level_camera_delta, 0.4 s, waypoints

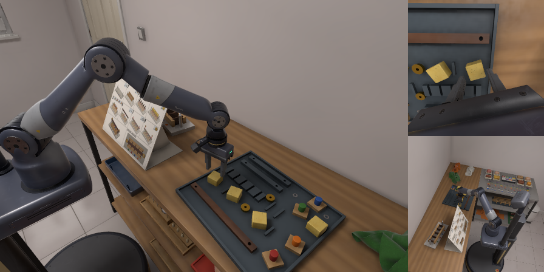R 39 580 627, 0 100 0, -80 0 60, 52. Base. Camera 649, 0 57 82, 100 0 0

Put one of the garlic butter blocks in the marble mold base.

R500526500 B500500500
